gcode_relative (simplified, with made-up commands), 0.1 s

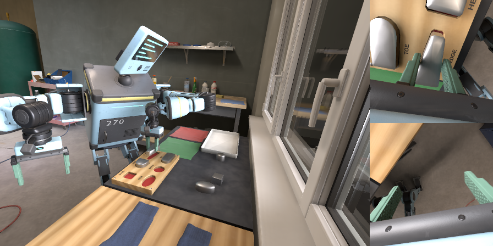R 429 -367 123, 0 0 -100, 0 -100 0, 110. L 312 78 71, 1 1 -100, -82 -57 -2, 37. Base. Camera 1093 -316 488, -76 58 -30, 59 80 7

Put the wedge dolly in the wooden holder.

T2 G91 G1 X-0.2 Y-0.4 Z-0.7 A0.0 B0.0 C0.0 S0.5
